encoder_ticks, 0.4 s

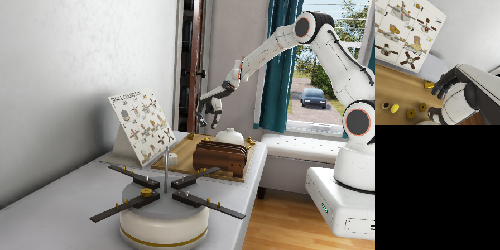R joints 58 39 80 25 36 -64, 520 -588 89, 1 -1 -100, 87 -49 1, 32, tips 21 40 177, 34 93 178, 9 93 178, -14 57 94, -30 56 84. Torso joints 417. Base. Camera 479 927 432, 9 -97 -23, -99 -10 5
2713,2494,2959,2337,2460,1324,32,21,40,177,34,93,178,9,93,178,-14,57,94,-30,56,84,417,0,0,2048

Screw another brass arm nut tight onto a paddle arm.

2715,2482,2996,2358,2447,1306,32,21,40,177,34,94,178,9,93,178,-14,57,94,-30,55,84,417,0,0,2048
